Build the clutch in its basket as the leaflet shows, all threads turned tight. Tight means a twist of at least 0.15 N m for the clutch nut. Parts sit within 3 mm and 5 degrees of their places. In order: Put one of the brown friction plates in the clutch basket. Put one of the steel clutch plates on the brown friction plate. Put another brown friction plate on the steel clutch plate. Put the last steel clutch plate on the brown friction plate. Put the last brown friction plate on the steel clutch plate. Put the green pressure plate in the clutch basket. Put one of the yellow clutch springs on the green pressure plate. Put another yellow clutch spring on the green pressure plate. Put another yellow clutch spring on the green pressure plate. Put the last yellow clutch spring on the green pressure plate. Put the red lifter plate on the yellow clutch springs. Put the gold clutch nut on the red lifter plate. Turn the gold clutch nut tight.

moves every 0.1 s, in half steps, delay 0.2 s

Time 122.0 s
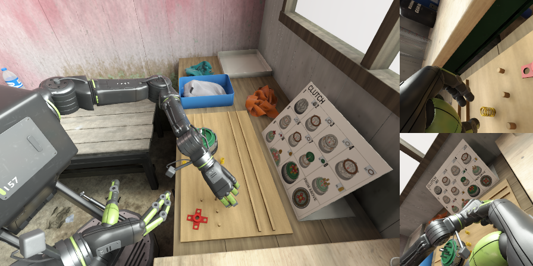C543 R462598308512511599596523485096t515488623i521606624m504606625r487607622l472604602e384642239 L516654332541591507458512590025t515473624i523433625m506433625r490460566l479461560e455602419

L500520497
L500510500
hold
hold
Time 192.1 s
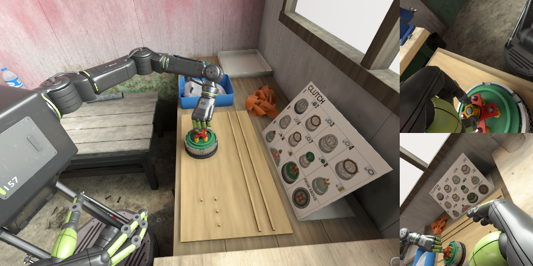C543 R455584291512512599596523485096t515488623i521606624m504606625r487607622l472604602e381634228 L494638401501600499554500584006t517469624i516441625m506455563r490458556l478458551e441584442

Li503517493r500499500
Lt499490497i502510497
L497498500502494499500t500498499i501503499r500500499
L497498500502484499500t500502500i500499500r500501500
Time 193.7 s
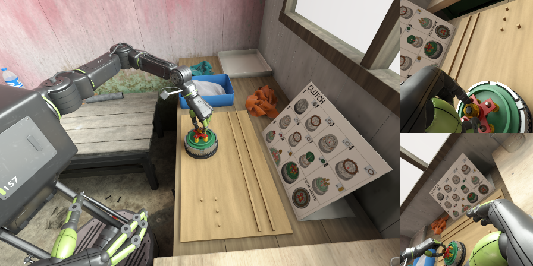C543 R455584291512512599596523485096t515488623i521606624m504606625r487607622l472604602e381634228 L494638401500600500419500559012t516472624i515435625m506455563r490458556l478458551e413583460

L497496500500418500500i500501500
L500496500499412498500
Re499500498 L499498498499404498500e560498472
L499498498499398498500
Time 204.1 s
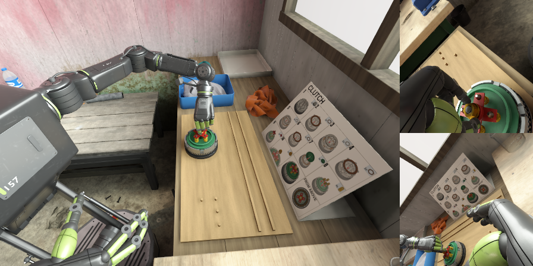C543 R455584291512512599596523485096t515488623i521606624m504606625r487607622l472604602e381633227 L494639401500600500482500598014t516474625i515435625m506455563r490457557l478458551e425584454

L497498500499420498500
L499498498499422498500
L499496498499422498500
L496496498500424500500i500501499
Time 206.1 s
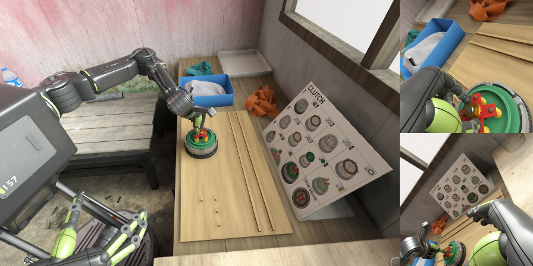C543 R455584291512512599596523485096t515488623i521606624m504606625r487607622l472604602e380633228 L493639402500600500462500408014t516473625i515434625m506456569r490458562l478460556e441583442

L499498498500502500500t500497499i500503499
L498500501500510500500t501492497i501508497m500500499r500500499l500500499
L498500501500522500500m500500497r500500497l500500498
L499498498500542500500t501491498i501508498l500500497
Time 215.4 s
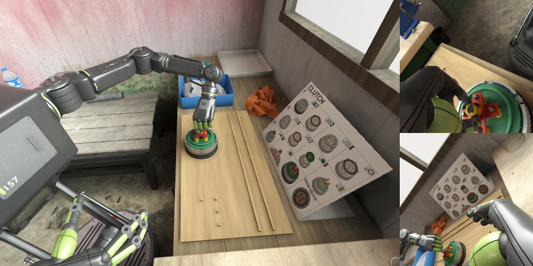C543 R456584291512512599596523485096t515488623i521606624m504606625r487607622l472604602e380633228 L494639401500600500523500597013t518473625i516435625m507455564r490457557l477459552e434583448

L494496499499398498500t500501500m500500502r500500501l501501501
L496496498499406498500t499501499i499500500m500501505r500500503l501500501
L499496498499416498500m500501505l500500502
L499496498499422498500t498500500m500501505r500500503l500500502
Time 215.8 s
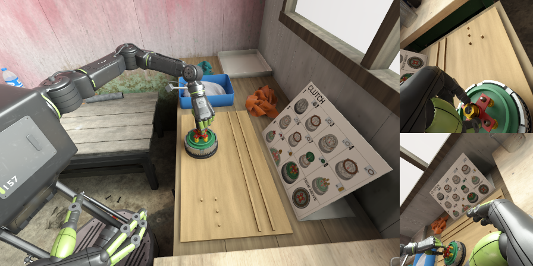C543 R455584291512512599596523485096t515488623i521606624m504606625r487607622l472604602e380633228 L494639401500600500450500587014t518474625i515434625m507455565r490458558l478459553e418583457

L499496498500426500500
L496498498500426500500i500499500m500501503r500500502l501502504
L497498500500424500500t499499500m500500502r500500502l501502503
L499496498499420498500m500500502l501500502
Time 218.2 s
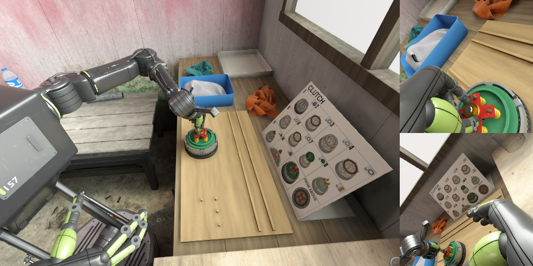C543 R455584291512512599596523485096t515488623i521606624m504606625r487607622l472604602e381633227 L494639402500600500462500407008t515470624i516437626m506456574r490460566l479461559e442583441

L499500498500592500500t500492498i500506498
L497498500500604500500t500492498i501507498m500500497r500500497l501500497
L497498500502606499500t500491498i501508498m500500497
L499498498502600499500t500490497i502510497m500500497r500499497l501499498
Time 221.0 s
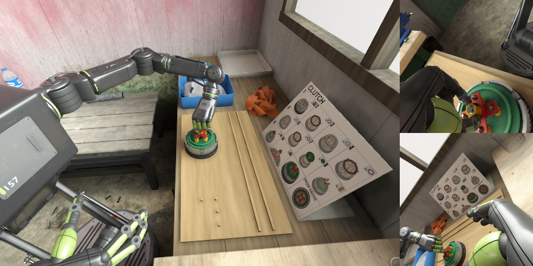C543 R455585291512512599596523485096t515488623i521606624m504606625r487607622l472604602e381633227 L494639400501600499540500591010t518471624i517437625m507455564r490457556l478459552e438583445

L494498502500400500500t501499500i500501500
L494496499500398500500
L496496498499406498500
L499496498497416497500
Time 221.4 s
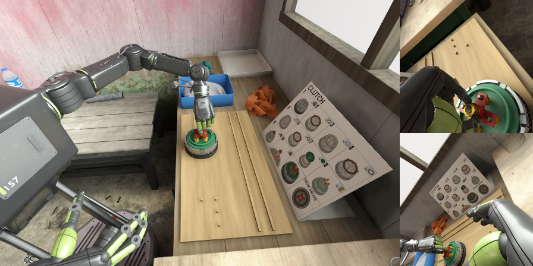C543 R455584291512512599596523485096t515488623i521606624m504606625r487607622l472604602e381633227 L494639401500600501470499595011t517471624i517436625m507455564r490457556l478459552e422583455

L499498498499420498500i500501500
L497498500497422500500
L497496500497424500500
L497496500500422500500
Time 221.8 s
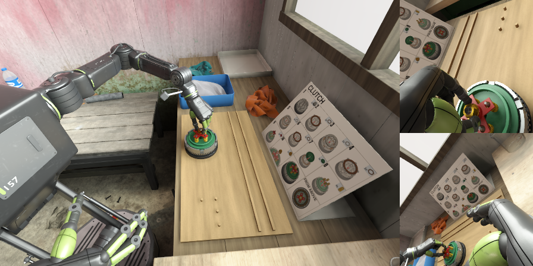C543 R455584291512512599596523485096t515488623i521606624m504606625r487607622l472604602e381633227 L494639401500600500420500560010t518471624i517436625m507455564r490457556l478459552e413584459

L499498498500420500500
L500498500499416498500
L498498501499408498500
Re501500502 L499496498500402500500e570492466
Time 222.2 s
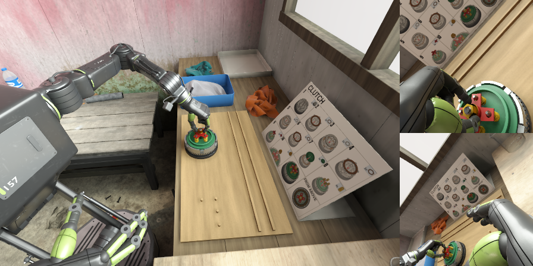C543 R455584291512512599596523485096t515488623i521606624m504606625r487607622l472604602e381633227 L493639401500600500400500495010t518471624i517436625m507455564r490457556l478459552e416584458

L499496498500398500500
L500496500500396500500
L497500500500396500500
L496500498500402500500
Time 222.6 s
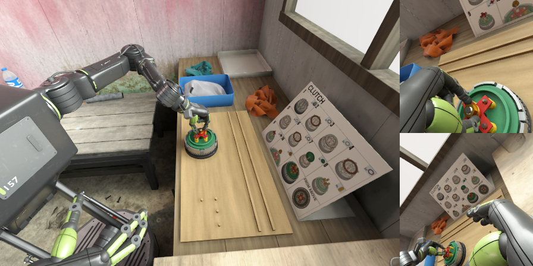C543 R455584291512512599596523485096t515488623i521606624m504606625r487607622l472604602e381633227 L494639402501600499425500434010t518471624i517436625m507455564r490457556l478459552e432583449

L496498498501436502500e544496459
L497498500500476503500
hold
Lt500501500m500500501r500501501
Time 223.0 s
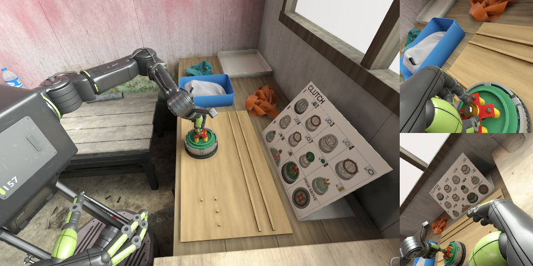C543 R455584291512512599596523485096t515488623i521606624m504606625r487607622l472604602e380633228 L494639402500600500465500406010t518471624i517437625m507455564r490457556l478459552e442582441

Li500499500
Lr500500501
Lt497496500i498497500m500501510r500502509l501502508
hold
L497498500500502500500i499497500
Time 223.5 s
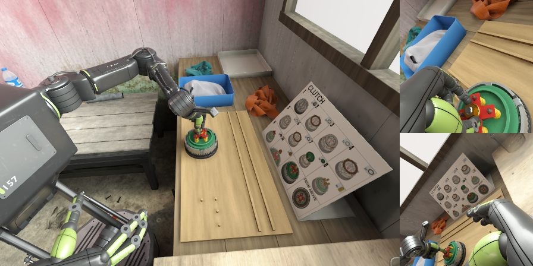C543 R455584291512512599596523485096t515488623i521606624m504606625r487607622l472604602e380633228 L494639402500600500465500406011t518472624i517436625m507455565r490458557l478459552e442582441

Lt499496499i500504499m500500502l501500502
L497498500502510499500t500495498i501507499m500500498r500499498l501500499
L497498500502524499500m500500497l501500498
L498498501500546500500t500495499m500500497r500500497
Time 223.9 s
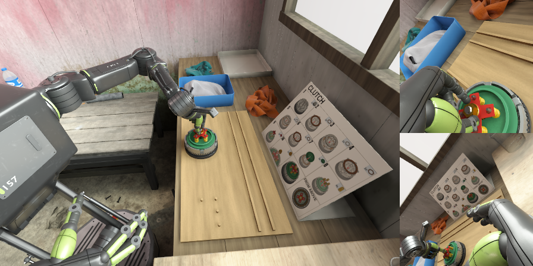C543 R455584291512512599596523485096t515488623i521606624m504606625r487607622l472604602e380633228 L494639401500600500463500407008t516469624i515435625m507456574r490460566l479461559e442582441

L498498501500578500500t499495499i500504499m500500498r500500498l500500498
L497498500500600500500t499493499i500505499m500500498r500500498
L497498500500608500500t499492498i501507498m500500497r500499498l500499498
L497498500502604499500t499491498i501509498r499499498l500499498
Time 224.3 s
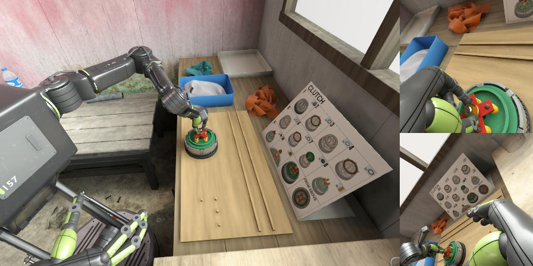C543 R455584291512512599596523485096t515488623i521606624m504606625r487607622l472604602e380633228 L494639401500600500426500433006t517468624i515437625m507456570r490460563l479461557e430583451

L498498501502598499500t499489497i502511497m500500498r499499498
L498498501500592500500t499488497i502511497m500500498r500499498l500499498
L498498501500584500500t499487496i502513496r500499498e461508516
L500500500500576500500t499486495i502514495m500500498r500499498l500499498
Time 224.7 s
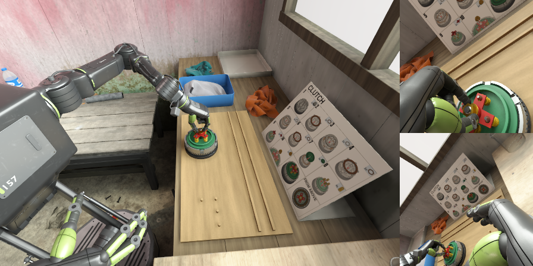C543 R455584291512512599596523485096t515488623i521606624m504606625r487607622l472604602e380633228 L493639401499600500401499512005t517467624i516438625m507456567r490459560l479460555e415583459

L500500500500574500500t499484495i502515495m500499498
L500500500500574500500t500483494i503516494r500500498
L502500499500574500500t500482494i503517494m500499498l500500499
L502500499500576500500
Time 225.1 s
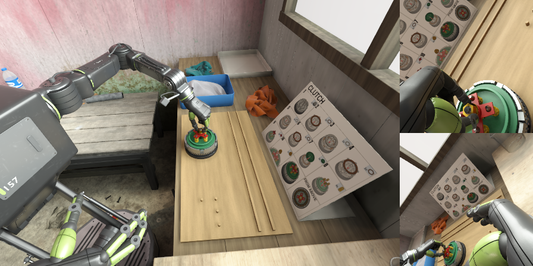C543 R455584291512512599596523485096t515488623i521606624m504606625r487607622l472604602e381633227 L493639401499600501419499559005t516466624i515438625m507456565r490458558l478459553e414584459

L502500499500586500500
Re498500501 L500500497498592501500i503518494m500500499r500499499l500499499e562492468
L502500496498600501500
L502500496501602502500
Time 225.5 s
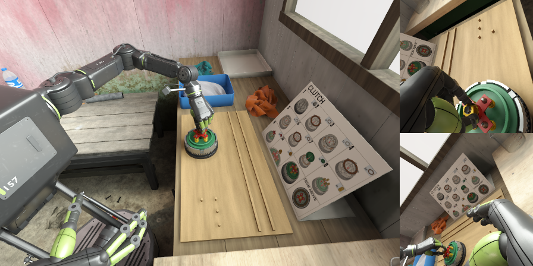C543 R455584291512512599596523485096t515488623i521606624m504606625r487607622l472604602e381633227 L493639401500600501468499595005t517467624i516438625m507455564r490458557l478459552e423583455

L501498494501566502500
L501498494498524501500
hold
hold
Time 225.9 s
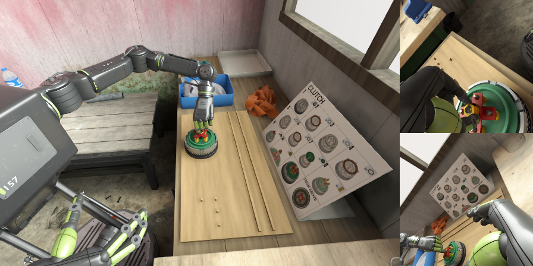C543 R455584291512512599596523485096t515488623i521606624m504606625r487607622l472604602e381633228 L494639401500600500525500597005t518467624i516439625m507455563r490457556l478458551e434583448

L499500496500496500500t498485495i501514495
L499500496500486500500t499494498i500505498
L499498496500470500500t500501500i500499500
L500500497500450500500t501503500i501497500
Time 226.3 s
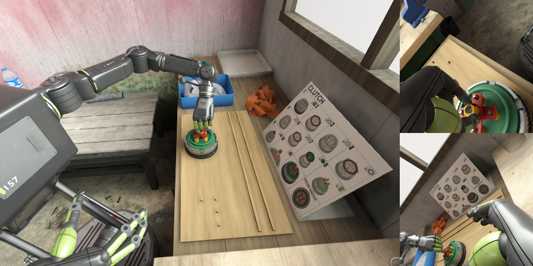C543 R455584291512512599596523485096t515488623i521606624m504606625r487607622l472604602e381633228 L494639401500600500521500598006t517468624i516439625m507455563r490457556l478458551e433583449

L499500498500424500500t501503500i501496501
L497500500500406500500i500497500
L496496498499408498500
L496494498497416497500
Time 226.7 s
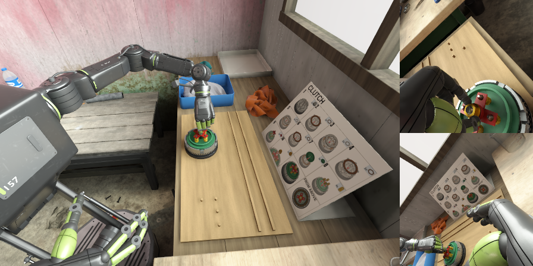C543 R455584291512512599596523485096t515488623i521606624m504606625r487607622l472604602e381633228 L494639401499600501468499595012t517472624i516435625m507455563r490457556l478458551e422583456

L496496498499420498500
L497498500497422500500t500499500i500501500
L499498498499424498500t499501500m500501503r500501502l500501501
L499496498500422500500i499499501m500501507r500502504l501503503
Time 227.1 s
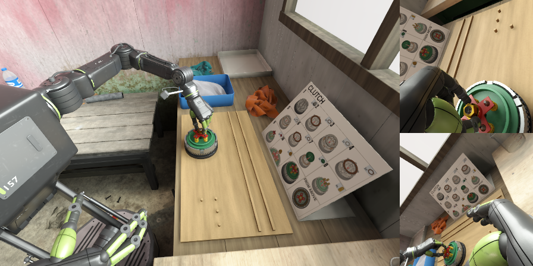C543 R455584291512512599596523485096t515488623i521606624m504606625r487607622l472604602e381633228 L494639401500600500424500565012t518472624i516435625m507455563r490457556l478458551e413584459

L499496498500420500500t498501500r500501504
L500496500499418498500m500500502r500500503l501502503
L500496500499408498500m499500502r500500503l501501502
Re500502500 L499496498499402498500m499500502e569492465
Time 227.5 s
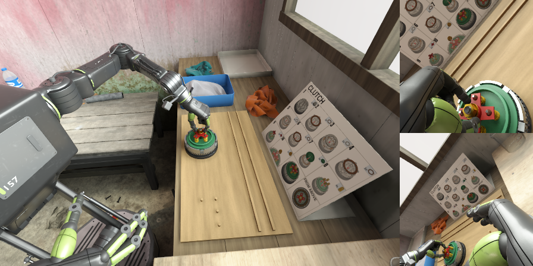C543 R455584291512512599596523485096t515488623i521606624m504606625r487607622l472604602e381633228 L493639401500600500401500511013t516473624i515434626m507456569r490459560l478461554e416584458

L499496498499434498500m500501504l500500502
L500494500502474499500r500500502l500500502
Lm500500502
Lm500499502r500500502l500500502
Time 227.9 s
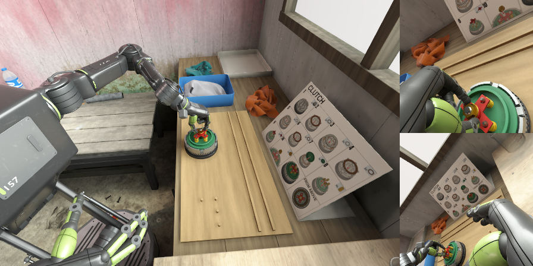C543 R455585291512512599596523485096t515488623i521606624m504606625r487607622l472604602e381634228 L494639401501600499410501457012t516473624i515434626m506457572r490459562l479461556e426583453

Lr500500502
hold
L499498498t499495500i500506500r500501502l500500501
hold
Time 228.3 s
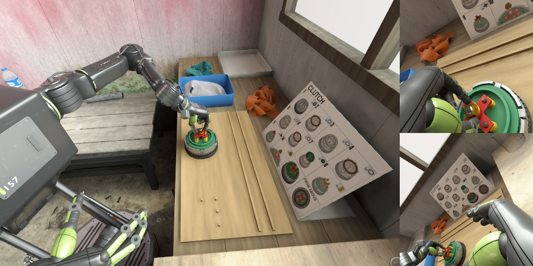C543 R455584291512512599596523485096t515488623i521606624m504606625r487607622l472604602e381634228 L494639402501600500410500456013t516473624i515434626m507456574r490459565l478461559e426583453

L498498501i501507500
Lt500495499i501506498
Lt501492497i502508497m500500499r500500498l501499499
Lt501490497i501509497m500500498
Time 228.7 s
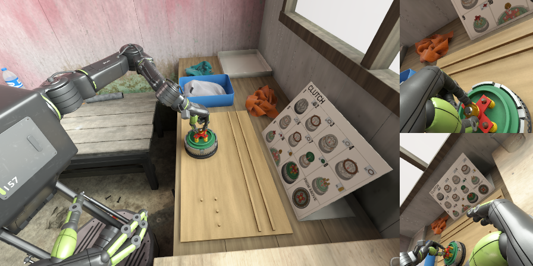C543 R455584291512512599596523485096t515488623i521606624m504606625r487607622l472604602e381634228 L494639402500600500410500456008t515470625i515438626m507456574r490460566l478461559e426583453

Lt501490497m500500497r500500497l501499498
Lt501489498i501509498
Lt501488497i502510497m500500498r500499498l500500498
Lt501487497i502512497
Lt501486496i502513496m500500498r499499498
Lt502485495i502514495l500500499
L499498498500502500500t502483495i502515495
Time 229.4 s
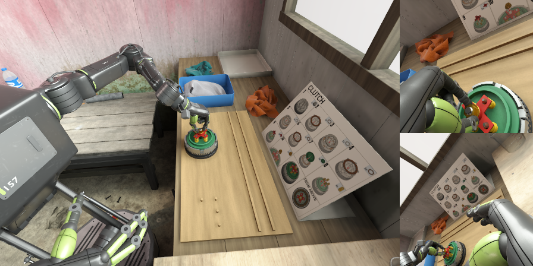C543 R455584291512512599596523485096t515488623i521606624m504606625r487607622l472604602e381634228 L494639402500600500410500456006t515469624i516440626m507456570r490459562l479460556e426583453

L499498498500510500500
L497498500500524500500t502481494i503516494m500500499r500500499
L497502500500554500500t502480493i503518493l500500499
L497504497501582502500
L496504498501590502500t502478492i503520492m500500499r500500499
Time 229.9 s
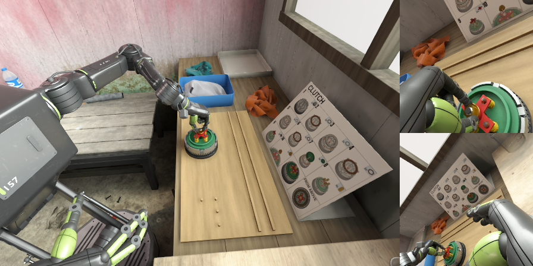C543 R455584291512512599596523485096t515488623i521606624m504606625r487607622l472604602e381634228 L494639402500600500405500469005t516469624i516440626m507456569r490459561l479460556e421583456

L497504500500584500500
L497504500500578500500t502477492i504522491m500500498r500499499l501499499
L499504498500570500500t502476491i505523490r500499499
L499504498500564500500t502475490i505524489
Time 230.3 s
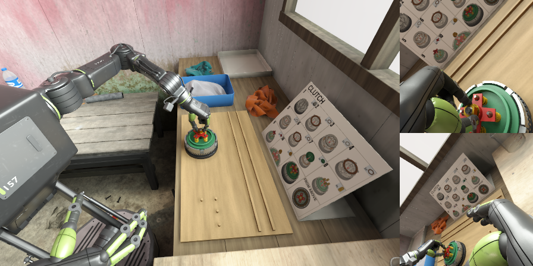C543 R455584291512512599596523485096t515488623i521606624m504606625r487607622l472604602e381634228 L494639401500600500405500532005t516468624i515440626m507456568r490459560l478460555e413584459

L499504498501556502500t502473489i505525489r500500499
L499504498501548502500
L499504498500540500500t501471488i505526488m500500499l500500499
L499504498500534500500t502470487i506527487r500499499
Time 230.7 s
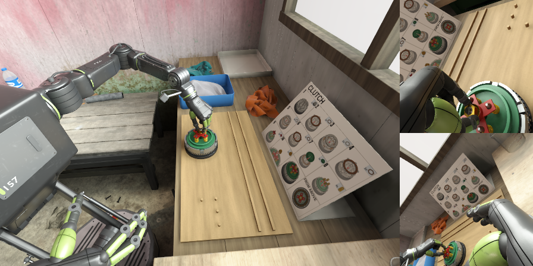C543 R455584291512512599596523485096t515488623i521606624m504606625r487607622l472604602e381634228 L494639401501600500429500571005t517468624i516441625m507456567r490458559l479459554e415584459

L499504498501520502500t502469487i506528487
Lt502468486i506529486m499500499r500499499
L499504498501502502500t502467485i506530485r500500499l500500499
hold
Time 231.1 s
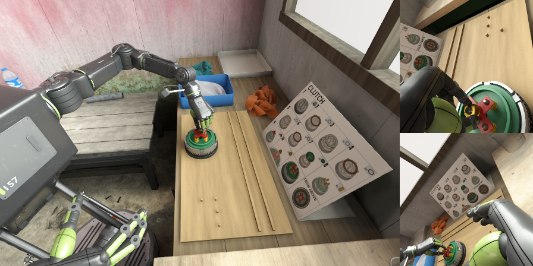C543 R455584291512512599596523485096t515488623i521606624m504606625r487607622l472604602e381634228 L494639401501600500445501583005t517468624i516441625m507456566r490458559l478459553e417584458

Lt502465484i506532484m500500499r500500499
Lt502464483i506533483m500500498l500499499
L499504498501514502500i507534482r500499499
L497504500501528502500
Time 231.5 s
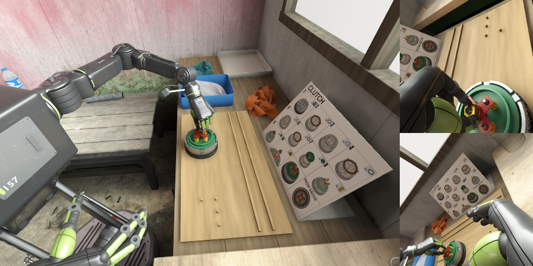C543 R455584291512512599596523485096t515488623i521606624m504606625r487607622l472604602e381634228 L494639401501600500445501584005t516468624i516441625m506455565r490458558l478459552e417584458

L499504498501534502500i506533482r500499499
L500504500501534502500t503465484i507532483
L500504500501534502500m500499499
L499504498501536502500t502466484
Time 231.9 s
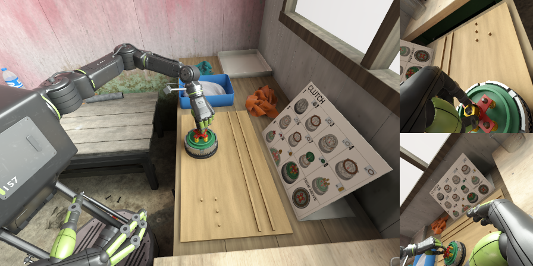C543 R455584291512512599596523485096t515488623i521606624m504606625r487607622l472604602e381634228 L494639401501600500466501594005t516468624i516441625m506455564r490457557l478458551e421584456

L499504498501536502500i506531484e530494483
L500504500501536502500
L499504498501536502500
L499504498501534502500
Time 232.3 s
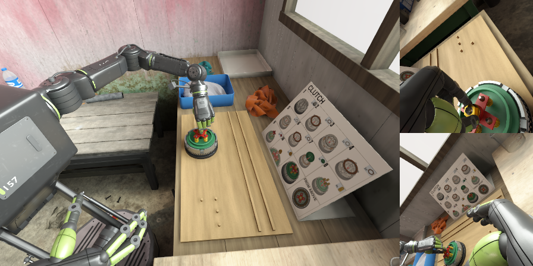C543 R455584291512512599596523485096t515488623i521606624m504606625r487607622l472604602e380633228 L494639401501600499492501600005t516468624i516441625m506454563r490457556l478458551e427583453

L499504498503522500500
hold
hold
hold
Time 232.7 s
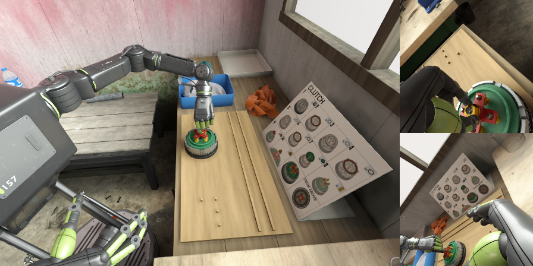C543 R455584291512512599596523485096t515488623i521606624m504606625r487607622l472604602e380633228 L494639401501600499508500600005t516468624i516441625m506454563r490457556l478458551e430583451

L500504500501518502500
Re502500499 L499504498501534502500e531494478
L500504497503540500500
L500504497503542500500
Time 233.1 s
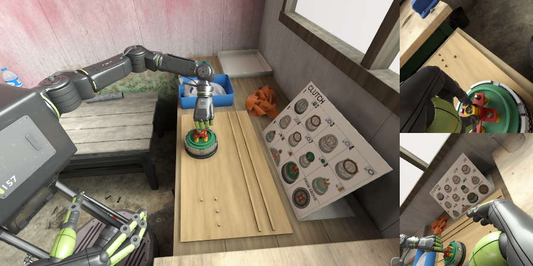C543 R455584291512512599596523485096t515488623i521606624m504606625r487607622l472604602e380633228 L494639401500600499520501598005t516468624i516441625m506454563r490457556l478458551e433583449

L499504498501542502500
L499504498501542502500
L499504498503542500500
L499502498503538500500
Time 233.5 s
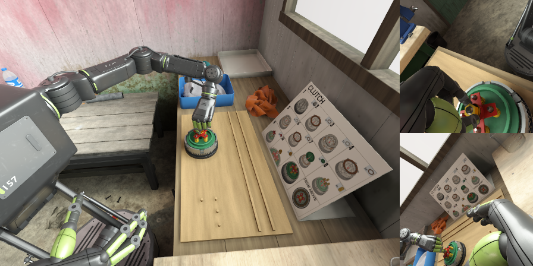C543 R455584291512512599596523485096t515488623i521606624m504606625r487607622l472604602e380633228 L494639401500600499549501587005t518468624i516441625m506454563r490457556l478458551e440583443

L499502498503524500500i506532483
hold
hold
L500502500502490499500t498473489i505526488
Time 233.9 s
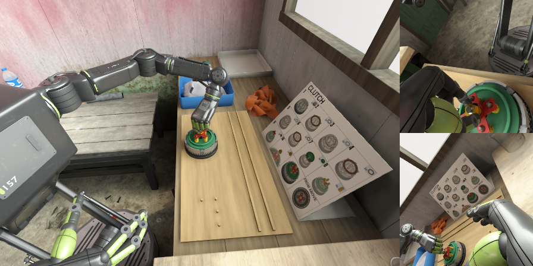C543 R455584291512512599596523485096t515488623i521606624m504606625r487607622l472604602e380633228 L494639401500600499564500577005t519468624i516441625m506454563r490457556l478458551e443583439

L500502500500476500500t499491497i502509497
L500504500500466500500t500501500i500499500
L500504500502458499500t501503500i500497500
L498502501502452499500t501505500i499495500
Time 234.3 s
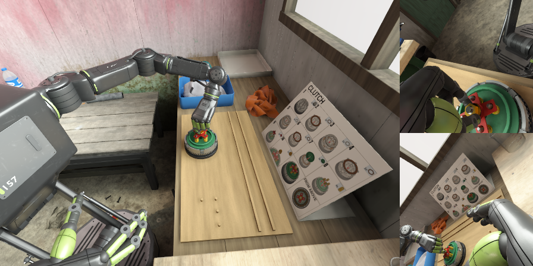C543 R455584291512512599596523485096t515488623i521606624m504606625r487607622l472604602e380633228 L494639401500600499548500588008t518470624i516439625m506454563r490457556l478458551e441583442

L497502500500444500500t499505500i499494500m500502504r500502504l501502502
L496502501500422500500t497504500i499495500m500503505r500501504l500501502
L496498501499402498500t496502500m500501505r500502506l501502505
L496494501499400498500t497500500i500499500m500500503r500500504
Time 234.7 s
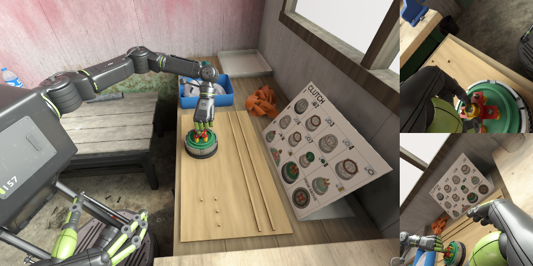C543 R456585291512512599596523485096t515488623i521606624m504606625r487607622l472604602e380633228 L494640401500600501508499600015t518475624i515433626m506456566r490458559l478460553e431583450

L496494498499408498500t499498500i500501500m500500502l500501502
L497496497499416498500m500500502r500500502l500500502
L499496498499422498500m500500502
L497496500497424500500m500500502r500500502e473504511
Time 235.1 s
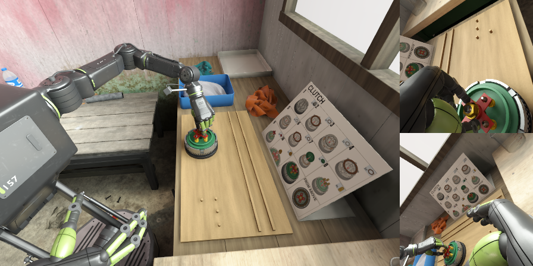C543 R455584291512512599596523485096t515488623i521606624m504606625r487607622l472604602e380633228 L494640401500600501441499581014t515474624i515433625m506457569r490458563l478461556e417583458

L496498498497424500500m500500502r500501502l500500502
L497496500499424498500m500500502
L499496498500424500500m500500502
L499496498500418500500m500500502
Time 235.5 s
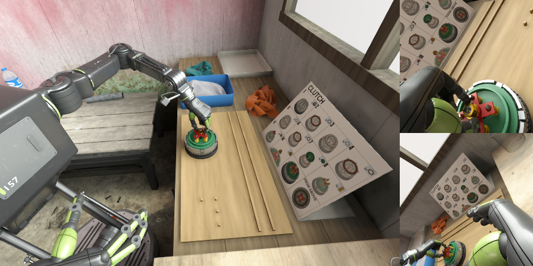C543 R455584291512512599596523485096t515488623i521606624m504606625r487607622l472604602e381633227 L494640401500600500404500529013t515473624i515433626m506457571r490460566l478461559e413584460

L500496500499410498500m500500502
Re501500502 L500496500499402498500e566492467
L499496498500396500500m500499502
L500492500502390499500
